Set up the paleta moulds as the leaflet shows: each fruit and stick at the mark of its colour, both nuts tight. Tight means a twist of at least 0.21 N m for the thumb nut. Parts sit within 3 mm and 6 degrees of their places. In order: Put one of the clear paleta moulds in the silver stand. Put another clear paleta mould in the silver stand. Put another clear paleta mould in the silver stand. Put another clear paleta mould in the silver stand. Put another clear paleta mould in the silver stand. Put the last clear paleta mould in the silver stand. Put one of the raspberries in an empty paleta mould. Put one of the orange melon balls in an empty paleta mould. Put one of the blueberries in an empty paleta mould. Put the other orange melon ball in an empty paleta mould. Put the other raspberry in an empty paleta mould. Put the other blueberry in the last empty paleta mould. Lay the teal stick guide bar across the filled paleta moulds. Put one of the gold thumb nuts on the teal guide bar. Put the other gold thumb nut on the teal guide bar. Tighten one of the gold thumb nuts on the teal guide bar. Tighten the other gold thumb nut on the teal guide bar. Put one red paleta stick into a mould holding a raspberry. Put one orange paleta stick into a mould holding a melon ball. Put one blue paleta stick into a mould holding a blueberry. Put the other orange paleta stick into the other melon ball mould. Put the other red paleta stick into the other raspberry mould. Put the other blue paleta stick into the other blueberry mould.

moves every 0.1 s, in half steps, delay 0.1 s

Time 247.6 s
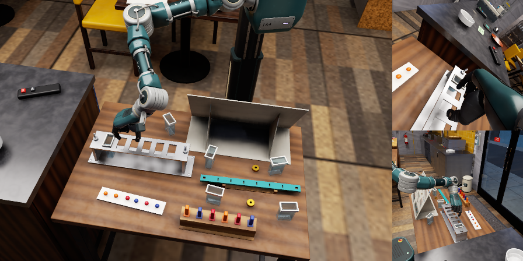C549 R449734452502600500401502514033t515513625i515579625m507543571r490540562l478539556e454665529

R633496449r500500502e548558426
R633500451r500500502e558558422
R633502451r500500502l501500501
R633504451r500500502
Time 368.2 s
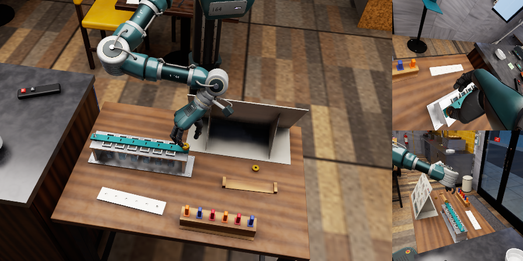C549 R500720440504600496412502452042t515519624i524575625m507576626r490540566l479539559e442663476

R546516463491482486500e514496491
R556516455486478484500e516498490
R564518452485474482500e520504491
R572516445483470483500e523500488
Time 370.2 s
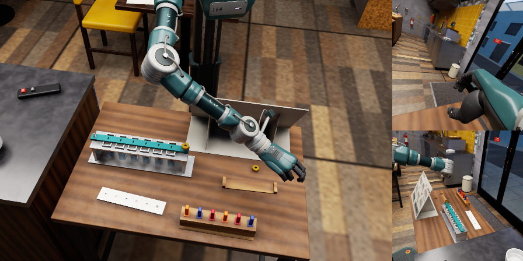C549 R585729417546589496572460443042t515519624i524575625m507576626r490540566l479539559e478659463

R503538544480432526500e539490497
R491538539482436528500e539492497
R478538535485440529500
R471532527488446526500
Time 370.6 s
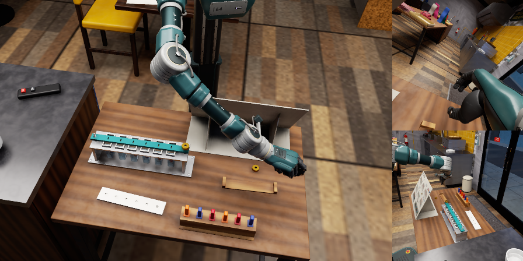C549 R583738425529596501595471487042t515519624i524575625m507576626r490540566l479539559e486657462

R467526522490452525500
R465524516492456524500
R467518514493462524500
R467512509497468522500
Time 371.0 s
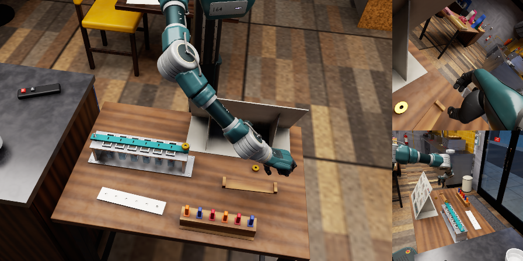C549 R575743429513599501597488519042t515519624i524575625m507576626r490540566l479539559e491655462

R470508506498474518500
R476506504498480513500
R483504506497486510500
R491500503498494507500
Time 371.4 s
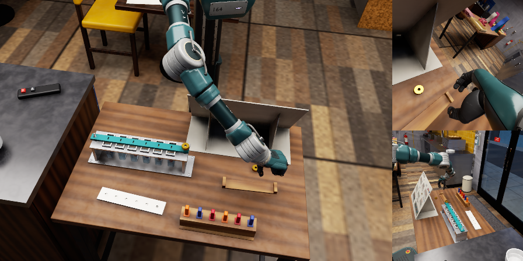C549 R570745429503600500594497533042t515519624i524575625m507576626r490540566l479539559e494653462

hold
hold
hold
R499494515500496500500
R496492531500492500500
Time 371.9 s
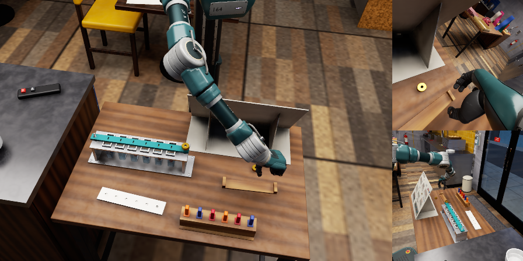C549 R569745429501600500594499535042t515519624i524575625m507576626r490540566l479539559e494652462

R492510549500480500500
R490536567500468500500e490534508
R487562579500460500500e496560514
R488570574500458500500
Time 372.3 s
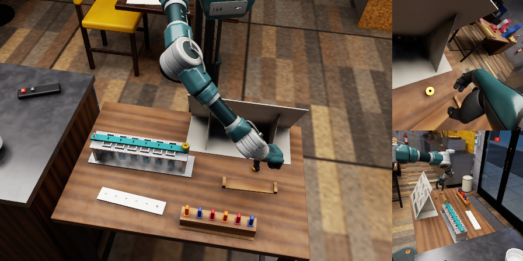C549 R567747438501600500588499547042t515519624i524575625m507576626r490540566l479539559e492653462

R491564554500470500500
R496548531500484500500
R499526515
R500510506
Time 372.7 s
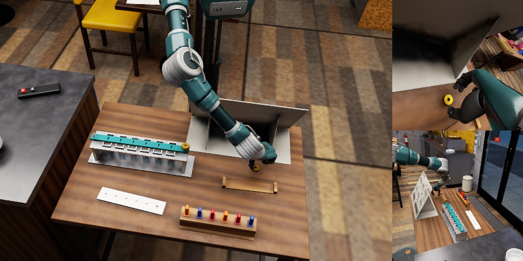C549 R565761449501600500576499565042t515519624i524575625m507576626r490540566l479539559e493664465

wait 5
R501498502
hold
hold
R501498502
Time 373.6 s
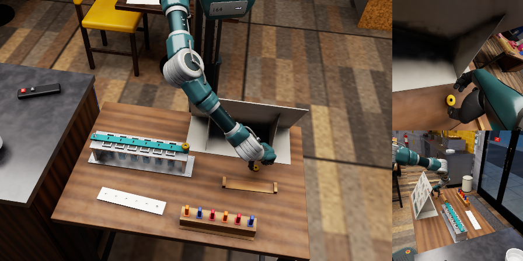C549 R565761449501600500576499565042t515519624i524575625m507576626r490540566l479539559e493664465

hold
R501506502t500505500i500495500m500494500
R501518502
R501528504501498502500t500505500i500495500m500494500
R501528504t500505500i500495500m500494499
R501520504t500504500i500495500m500494500
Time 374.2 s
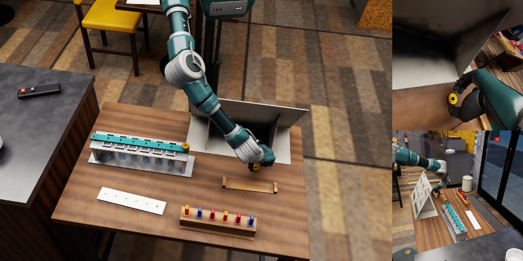C549 R565764449501600500576499565032t515523625i524570625m507570626r490540566l479539559e495667467

R501508502t500505500i500494500m500494500
Rt500505500i500494500m500495500
Rt500500499i500494500m500500499
Rt500504499i500498499m500497499
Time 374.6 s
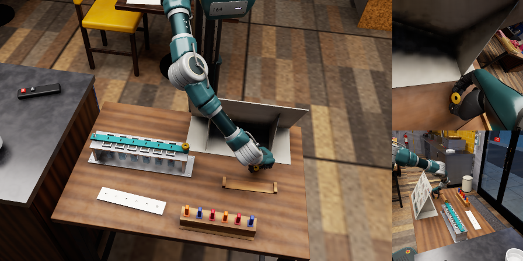C549 R565767449501600500576499565023t515526625i524564626m507565626r490540566l479539559e497669468

Rt501509498i499498499m499495498r500500499l500501499
R496488501t501513497i499497498m499494498r500500497l501500497
R487468505500498500500t501510498l501500497
R466448506500490500500r500500497l501501497
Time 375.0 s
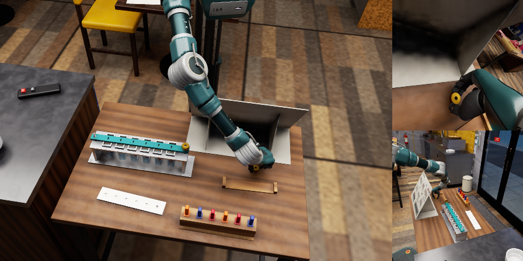C549 R564766449500600500576500565021t515527624i524563625m506564626r490540564l479539557e494667467

R437432507500476500500r500500497l501500498
R412424510500458500500t501510498i499496499l500500498
R398422511500436500500t501511497i499495499m500494498r500500497l500500498
R395424514500418500500t501513497l500500498
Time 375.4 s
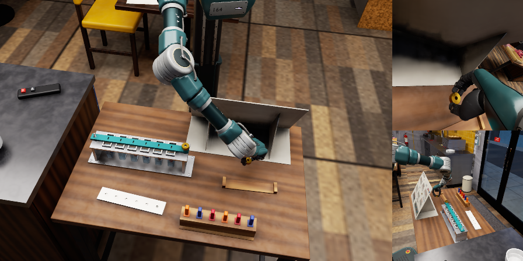C549 R553754450501600499565500576021t515527624i524563625m506564625r490540561l479539555e484657462

R398428512501408502500i499494499r500501497l500501498
R402432511501402502500t500512497
R402436511503402503500i499494498l500501499
R400440512503402503500r500501499l500501499
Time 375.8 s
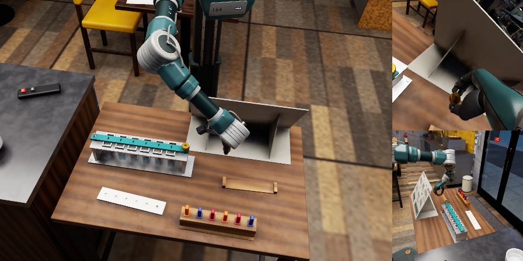C549 R530738452502600498500502600021t515528624i524563626m506564626r490541558l479540552e474642460

R398444512501402502500e460452501
R396446513501402502500e451452507
R395452514501402504500m500493497r499501499l500501499e434466512
R393456510501402504500e426462520
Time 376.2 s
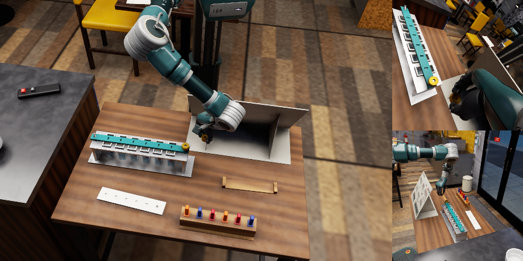C549 R512729453502600499444502583021t514528624i524563625m506564626r490542557l478541551e467634460

R390466513501402502500e413472529
R388470512501402502500e399476540
R386478513501402502500e382488556
R385486511499402503500e368508578
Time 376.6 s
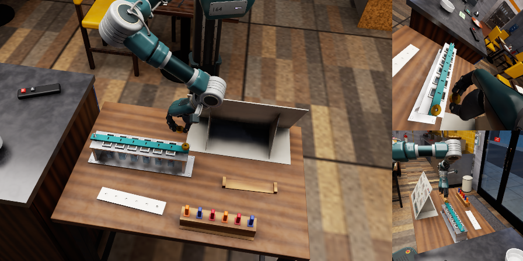C549 R489721455502600499404502529020t514528624i524563625m506564625r490542556l478542551e449627466

R386494513499402503500e348530611
R386502515499404503500e343538644
R386508515499406503500
R392514513498408501500
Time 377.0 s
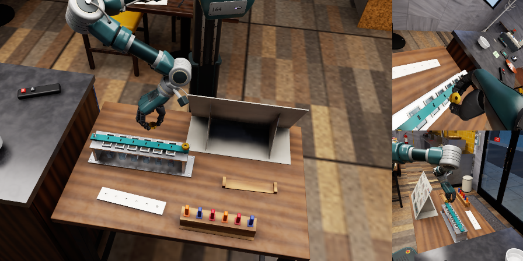C549 R463720457502600499411502455020t514528624i524563625m506564625r490542556l478542551e413632496

R400518512498410501500
R398524512498414501500
R384528513499418503500
R369532514497428503500
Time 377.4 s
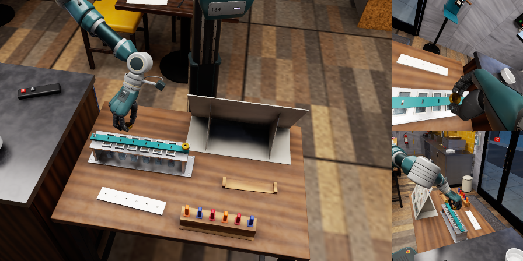C549 R444723458502600500447501415020t514528624i524563625m506564625r490542556l478542551e400637527

R373534513496446501500
R391534511496466501500
R422534506498484501500
R451530505498494501500e496472472
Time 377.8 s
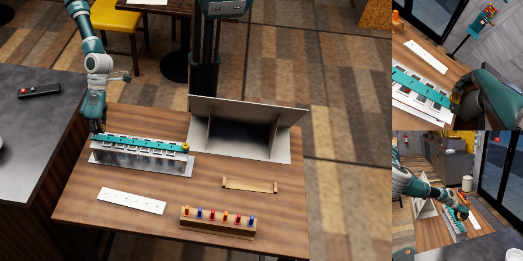C549 R418731460501600499485499401020t514528624i524563625m506564625r490542556l478542551e398636550

R480518503
hold
R501500502
hold
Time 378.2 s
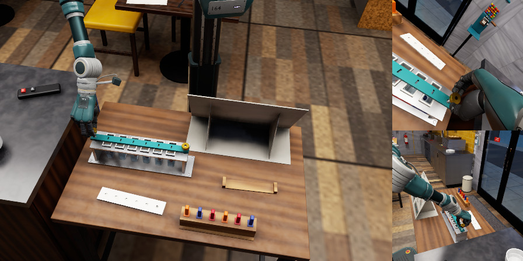C549 R414734461501600498487498401020t514528624i524563625m506564625r490542556l478542551e398633547

R501500502501500502500
R503504503
R506508504501500502500
R503508503
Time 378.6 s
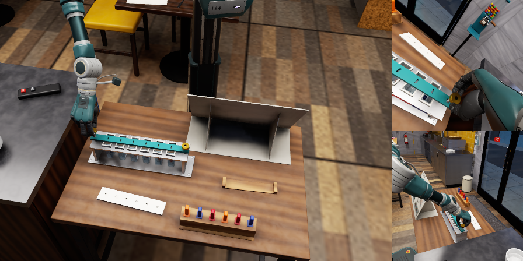C549 R413735461500600499487499401020t514528624i524563625m506564625r490542556l478542551e398633547

R503508503
R501510502
R501510502
R501512502
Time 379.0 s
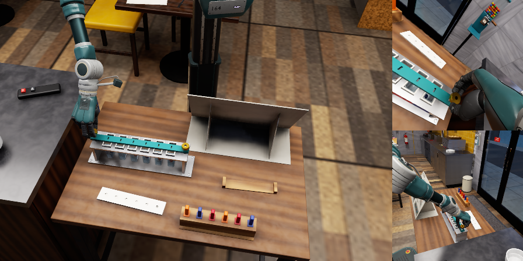C549 R414737461500600499487499401020t514528624i524563625m506564625r490542556l478542551e398634546

R503510501
R501510502
hold
R503498501
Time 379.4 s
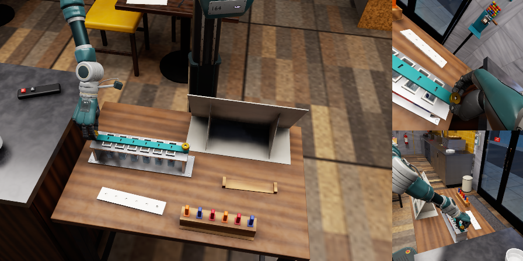C549 R414739461500600499487499401020t515528624i524563625m506563625r490542556l478542551e398635544

R501498502
hold
hold
Rt502512497m500495499r500501500
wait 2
Rt501514496i499493498m500493497
R499500503500502500500
R499500503499520498500
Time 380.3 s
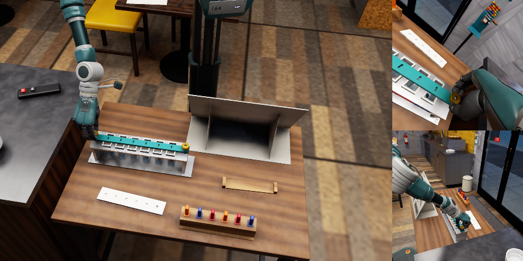C549 R414739461500600499487499401020t515528624i524563625m506564626r490543556l478542551e398635544

R499500503500548500500
R501500502500578500500
R501498502500600500500e501498430
R498498501498612501500
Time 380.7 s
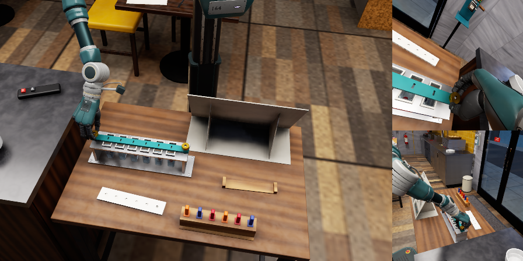C549 R414739461501600499458499409020t515528624i524563625m506563625r490543556l478542551e398637543

R500500500501616502500
R500498500501618502500
R501500502501618502500t501516496m500494498
R501500502501618502500
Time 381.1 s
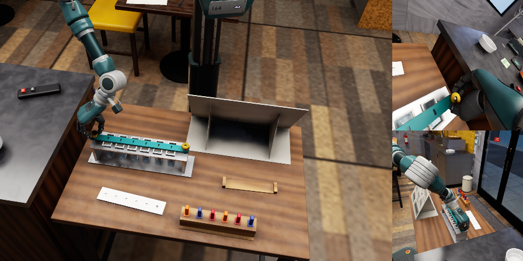C549 R414739461501600498406500467020t515527624i524562625m506563625r490543556l478542551e401636521

R501498502502618499500
R501498502502618499500t503516496
R501500502500618500500e520534467
R501500502500618500500
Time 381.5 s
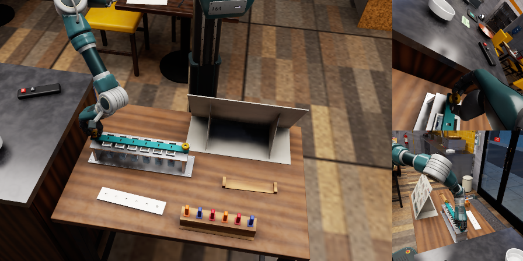C549 R414740461500600498417501555020t513527624i524562625m507563625r490543556l478542551e409638503

R499500504497618499500t505514497
R501498502497618499500t504514497i499495499m500494499
R501498502497618499500t504513497
R500500500497618499500m499495498
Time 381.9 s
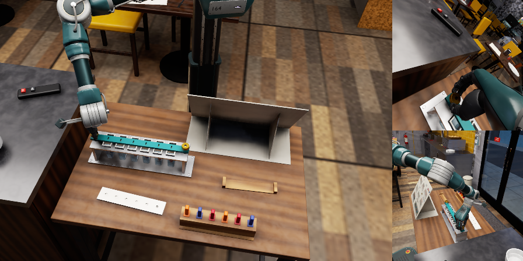C549 R414740461499600499484501599020t514528624i524562625m507564626r490543556l478542551e410643501

R500500500497618499500t504511497i498495498
R498500501497618499500t504509498i499496499m500496498e489500523
R499500503496618499500t503508498m500497499l500500501
R498498501496618501500t503511498m500496499
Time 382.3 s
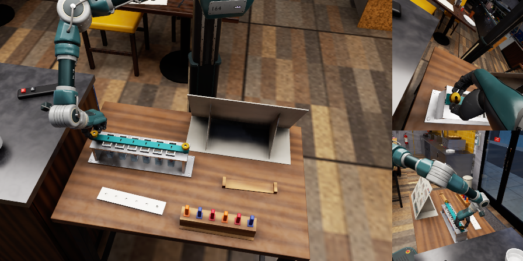C549 R414740462499600500561500579021t515528624i524563625m506564625r490543556l478542551e408643505

R498498501496616501500t503512497i498494498m500495498
R498498501497604499500
R498498501496588499500t503511497l501500500
R498498501496562501500i499494498
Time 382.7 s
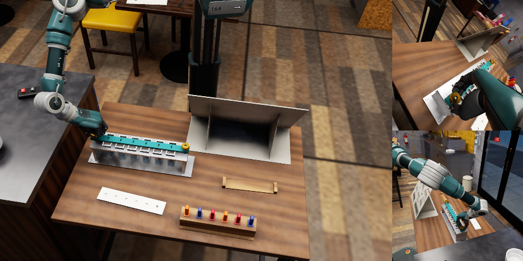C549 R414740462500600500599500515020t515528624i523563625m506564625r490543556l478542551e403639517

Rt503512497i499493498m500494498
Rt503513496m500493498
R498498501498502501500t503515496i499492498
Rt502514496
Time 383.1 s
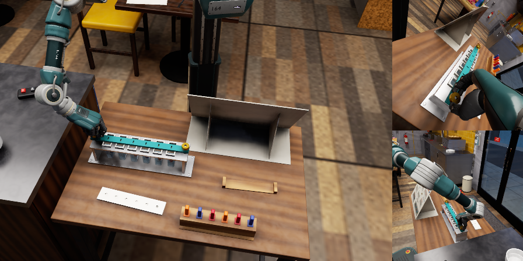C549 R414739461500600500600500496020t515528624i524563625m506564626r490543556l478542551e402638519

Rt502513497
R499500503498498501500t501506499i499496499m500497499
R499500503498494501500t500499500i499500500m500499500
R499500503498474501500t500499500i500501500m500501500
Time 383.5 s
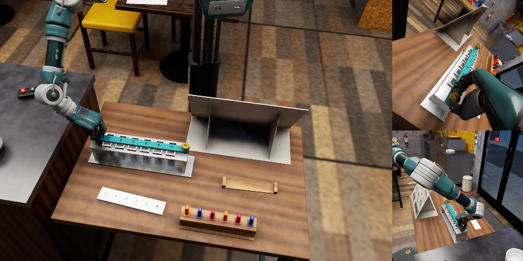C549 R413739461500600499600500497021t515528624i524564626m506565626r490543556l478542551e402638519

R499500503500448500500t500498500i500501500m500501500
R501500502501420502500t500498500i500502500m500502500
R503498501501400502500t500496499i500502499m500502499e528522435
R503498501501388502500t500497500i500503499m500503499
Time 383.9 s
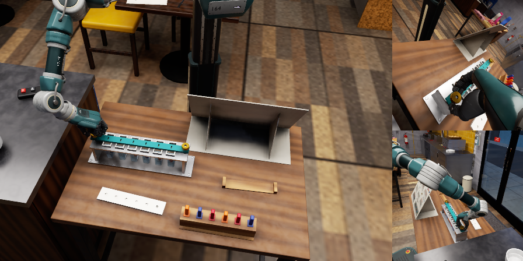C549 R413740462500600498589501546027t515525624i524567626m506568626r490543556l478542551e405642511

R503496501501382502500i500502500
R503498503503382501500i500502500m500502500r500500501l500500501
R503498501502382499500r500498503l500498503
R503498503502382499500m500499500r500499503l501497504e513492476
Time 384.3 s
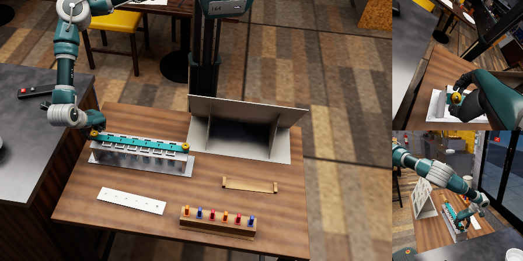C549 R413740461500600498527502596032t515523624i524570625m506571625r490542558l478542552e410644502

R503498501501382502500m500499500r500498506l500499504
R503498501501382502500r500500504l500500503
R503500503500382500500r500501503l500500503
R503498503500382500500r500500502
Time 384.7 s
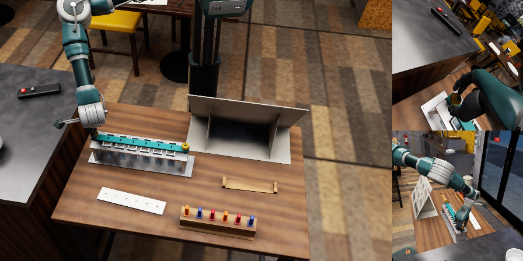C549 R413740461500600498447501585031t515523624i524570625m506570625r490542563l478540557e409641502

R503498503500382500500
R505498502500384500500l501500501
R503500503500384500500r500499501
R503500503498384501500
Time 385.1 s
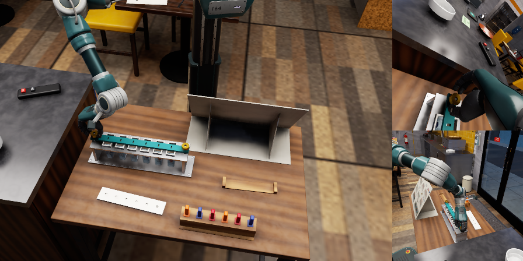C549 R413739461501600499404501528031t515523624i524570625m506570625r490541565l479540558e406639508

R503500503498384501500r500499501l500499501
R503498503500396500500r500500501
R503498503500412500500
R503498503498442501500
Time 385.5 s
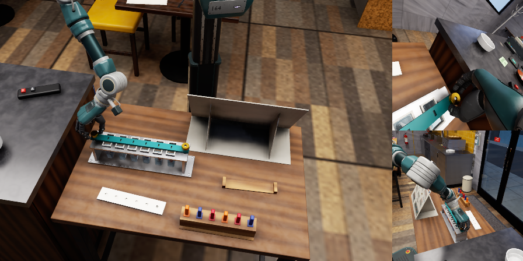C549 R414739461500600499415500447031t515523624i524570625m506570625r490540566l478539559e400635525

R501500504497472499500
hold
R501500502
Rm500499500
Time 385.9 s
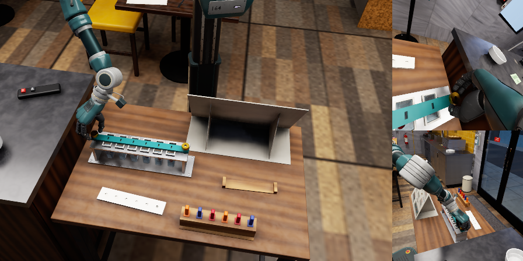C549 R414739461500600498422499437031t515523624i524570625m506570625r490540566l478539559e399634528

Rt500505500i500496500m500495500
R503498501500502500500m500495500
R503498501500504500500t500505500i500496500m500495500
R503498501500506500500t500499500i500496500m500496500
R501498502500522500500t500508498i499497499m500496498
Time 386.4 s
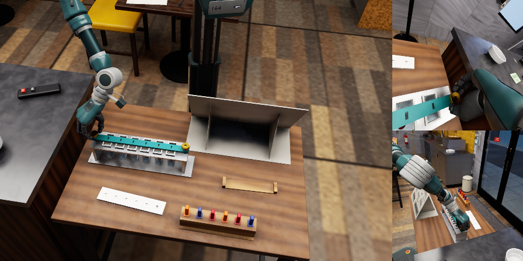C549 R414739461500600498421499438024t515526625i524566625m506565626r490540566l478539559e400634528

R501500502500550500500t502524492i498491497m500490495r500500497l501501498
R502500499500580500500t504536485i498485494m499485492
R502498499500602500500t505535485r500500497l501501497
R500498500500614500500i498485495m499485494r500500497
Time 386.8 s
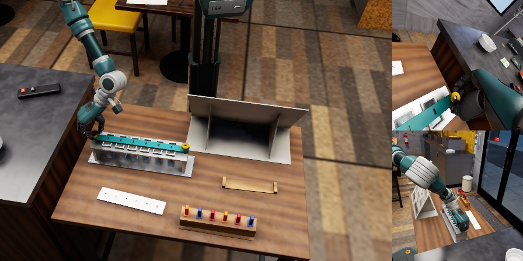C549 R414740461501600498403501474019t514529624i524563624m506562624r490540564l479540558e402638518

R500498500501618502500t506533486r500500497l500500498e529518426
R498498501501618502500t506531488i497487496m500486495r500500497l500500498
R498498501500618500500t506529489i498488496m500487495r500500497l500500498
R498498501500620500500t506526491i498490497m500489495l500501498
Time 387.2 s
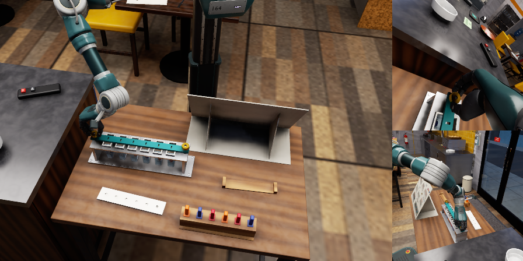C549 R414740461500600498415501553019t513529624i523563625m506563625r490540560l479540555e408641506

R498498501500620500500t506523492i499491497m500490495r500501497l500501498e520512466
R499498503500620500500t505520494i498492498m500491496l500501498
R499498503498620501500t505519494i499493498m500492497l500501498
R499498503498620501500t505518495r500501499
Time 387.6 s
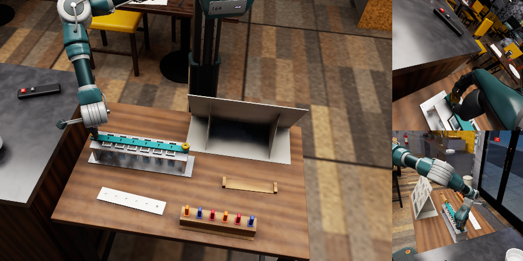C549 R414740461500600499482501598019t514529624i524564625m506563625r490541557l478541552e410643501

R499498503500620500500t505519494
R499498503500620500500t505521493i498491497m500490496r499501499
R497498503498618501500r499501499
R498498505498618501500
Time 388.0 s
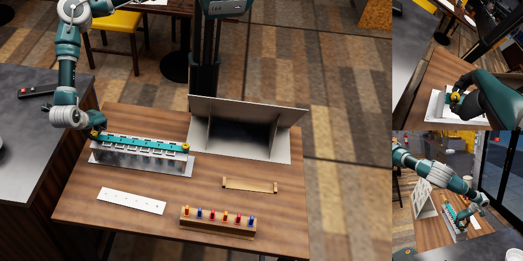C549 R414740461500600500561500579019t515529624i524564625m506563625r490542556l478542551e408644506

R498498505498618501500t504522493i498489497r500501500
R499498504498606501500t504523493m499489496
R499498504498590501500t504523492
R499498504498562501500
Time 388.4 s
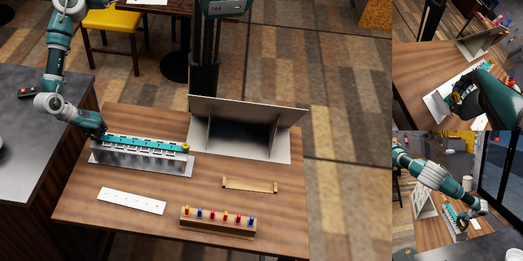C549 R414740461500600500597500523019t515529624i523564625m506563625r490543556l478542551e404641515

R499498504498530501500t504522493m500490496
hold
Rt504520493i499490496m500491496
Rt503513497i499494498m500494498
